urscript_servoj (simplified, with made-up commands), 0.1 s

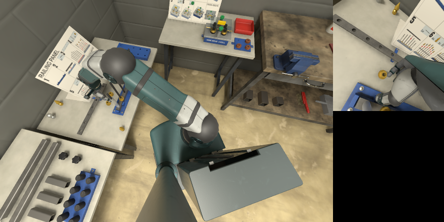R joints -47 55 78 37 0, 455 439 84, -32 -33 -89, 61 64 -46, 33, tips 15 14 124, 15 80 125, 7 43 74. Torso joints 648. Base. Camera -6 158 814, 35 -10 -93, -28 -96 0
servoj([-0.8121, 0.9580, 1.3639, 0.6503, 0.0016])
rq_move(167)
set_thumb([0.015, 0.014, 0.124])
set_index([0.015, 0.080, 0.125])
set_middle([0.007, 0.043, 0.074])
set_torso([0.648])
set_base([0.000, 0.000, 0.0000])

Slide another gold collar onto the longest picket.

servoj([-0.8128, 0.9684, 1.3678, 0.6309, 0.0034])
rq_move(168)
set_middle([0.007, 0.044, 0.074])
